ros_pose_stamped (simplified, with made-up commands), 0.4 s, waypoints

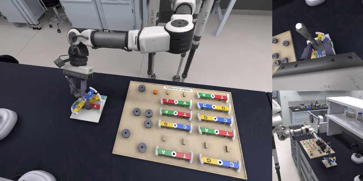R 736 -411 158, 63 -10 -77, -13 -99 1, 38. Base. Camera 1009 -79 668, -52 -14 -84, -17 98 -6
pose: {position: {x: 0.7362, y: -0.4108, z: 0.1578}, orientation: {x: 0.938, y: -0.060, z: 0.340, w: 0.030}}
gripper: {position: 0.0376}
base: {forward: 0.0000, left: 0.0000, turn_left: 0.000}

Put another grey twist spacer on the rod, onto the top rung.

pose: {position: {x: 0.7342, y: -0.4112, z: 0.1058}, orientation: {x: 0.938, y: -0.055, z: 0.342, w: 0.030}}
gripper: {position: 0.0277}
base: {forward: -0.0001, left: 0.0004, turn_left: 0.000}
